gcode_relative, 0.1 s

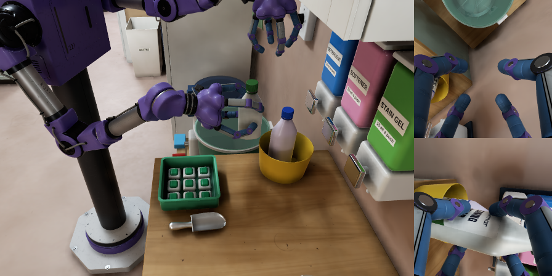R 760 -137 1108, 84 47 -27, 51 -52 69, 65, tips 0 -40 177, 30 -4 175, -4 45 177, -44 3 177. L 786 110 1223, 13 11 -99, -40 91 5, 70, tips 0 45 179, 45 0 179, 0 -45 179, -45 0 179. Camera 858 -929 1622, -23 75 -62, 96 28 -1

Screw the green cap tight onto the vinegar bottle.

T1 G91 G1 X-2.0 Y15.5 Z-3.7 A-0.1 B-0.1 C4.2 S50.1
T1 M100 (middle) 1.1 0.0 0.0
T2 G91 G1 X-1.6 Y-3.4 Z-0.6 A-1.2 B0.2 C7.0 S70.1
